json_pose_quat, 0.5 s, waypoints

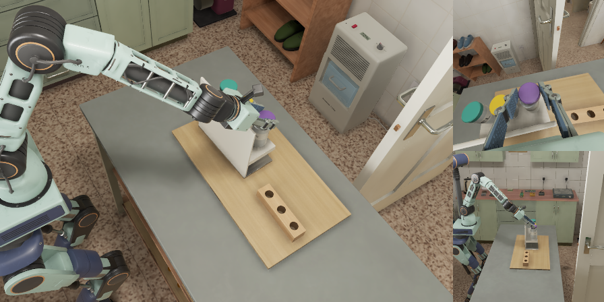R 661 -200 246, 74 3 -67, 5 -100 0, 52. Base. Camera 110 -702 1142, 36 42 -83, 83 -55 8
{"arm": {"position": [0.661, -0.200, 0.246], "rotation": [0.009, -0.913, -0.023, -0.408], "gripper": 0.052}, "base": [0.000, 0.000, 0.000]}

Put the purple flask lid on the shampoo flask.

{"arm": {"position": [0.660, -0.192, 0.240], "rotation": [0.011, -0.912, -0.025, -0.409], "gripper": 0.042}}
